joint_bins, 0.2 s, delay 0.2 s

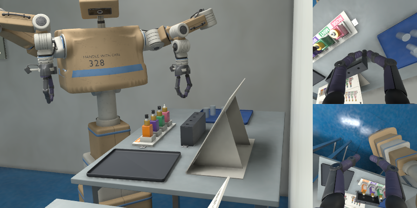R joints 140 54 -123 139 -75 25 14, 269 -325 1071, 0 0 -100, -92 40 0, 23, tips 0 -20 146, 0 20 146. L joints 123 51 -118 141 -74 9 101, 270 312 1008, 2 2 -100, -26 96 1, 9, tips 0 12 145, 0 -13 146. Torso joints 556. Base. Camera 1822 -567 1357, -88 41 -21, 43 90 -5

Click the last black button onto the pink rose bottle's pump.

128 128 128 128 128 128 128 46 128 128 128 128 128 128 118 104 134 124 133 122 142 0 128 128 128 128 128 128 128 128 128 128
